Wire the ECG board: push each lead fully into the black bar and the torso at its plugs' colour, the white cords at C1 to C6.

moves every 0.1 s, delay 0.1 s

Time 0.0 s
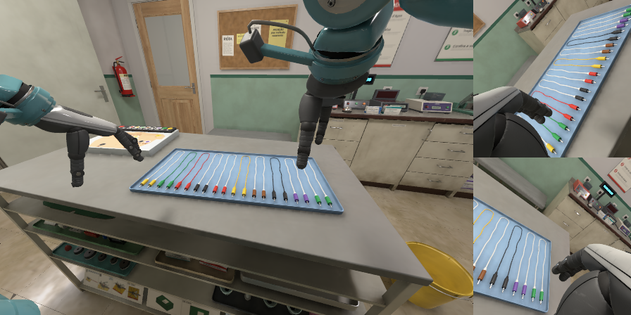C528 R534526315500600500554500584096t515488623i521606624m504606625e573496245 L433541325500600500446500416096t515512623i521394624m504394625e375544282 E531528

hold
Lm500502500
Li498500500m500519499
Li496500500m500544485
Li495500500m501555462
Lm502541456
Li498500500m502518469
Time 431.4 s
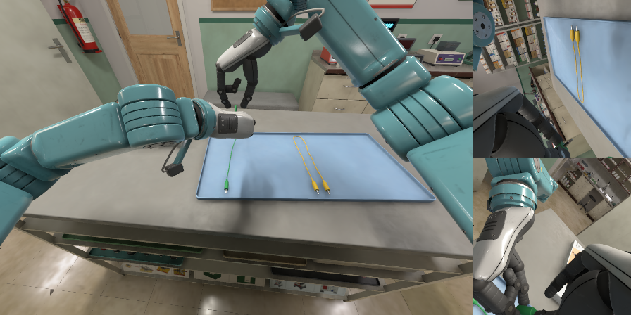C543 R502536341500600504400500503010t515529624i515565626m506543574e568525300 L502549337503550587400500503001t516466625i516444626m507456563e408545297 E500543

hold
hold
hold
hold
hold
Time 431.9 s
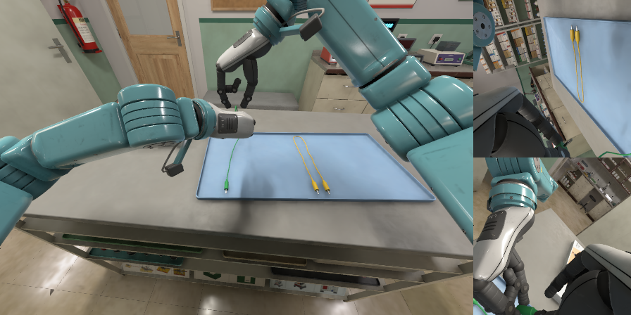C543 R502536341500600504400500503010t515529624i515565626m506543574e568525300 L502549337503550587400500503001t516466625i516444626m507456563e408545297 E500543

hold
R500505501499500500500
R500511501498501501500
R500516502497502502500
R500517502497502502500
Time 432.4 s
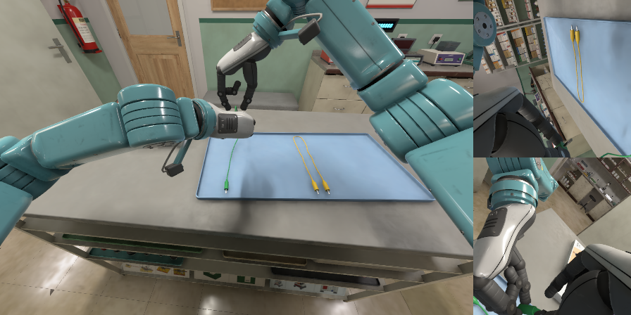C543 R502538341500600502400499503010t515529624i515565626m506543574e569527300 L502549337503550587400500503001t516466625i516444626m507456563e408545297 E500543

R500515501
R499512500
R499509500
R500505500
hold
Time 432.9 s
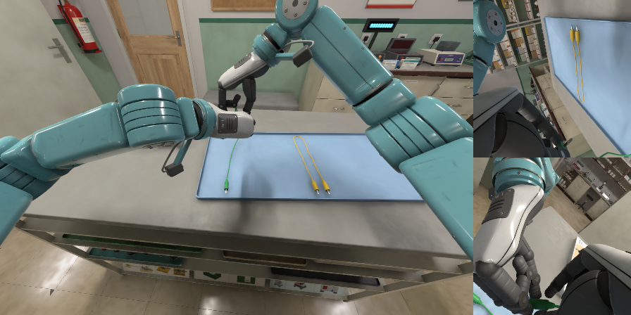C543 R502545342498600500400498505010t515529624i515565626m506543574e570532300 L502549337503550587400500503001t516466625i516444626m507456563e408545297 E500543

hold
Rt500503500i500495500
Rt500505500i500493500
Ri501493500
Rt500505500i501493499
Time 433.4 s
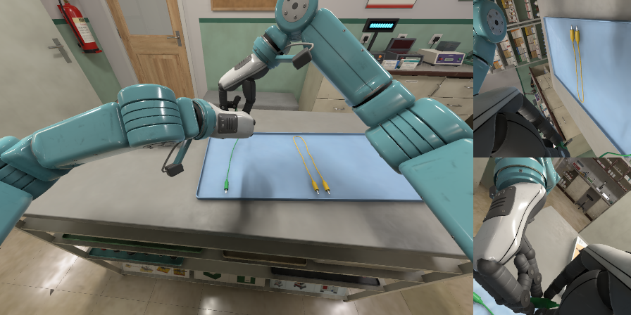C543 R502545341498600500400498505005t515532624i515560626m506544574e570533300 L502549337503550587400500503001t516466625i516444626m507456563e408545297 E500543

Rt500504500i500498499
Rt500501500i500497499
Rt501505498i502491497m500500499
Rt501511496i502485495m500500497
Rt502515494i503482493
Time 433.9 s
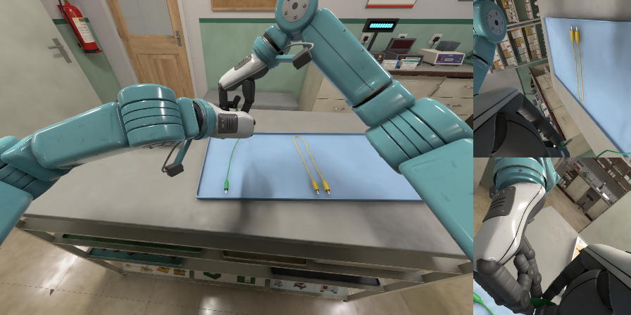C543 R502545342498600500400498505001t515534624i516558626m506544574e570533300 L502549337503550587400500503000t515465625i516444626m507456563e408545297 E500543

Ri503483494m500500497
Rm500500497
Rm500500497
Rm500500497
hold
Rm500500497
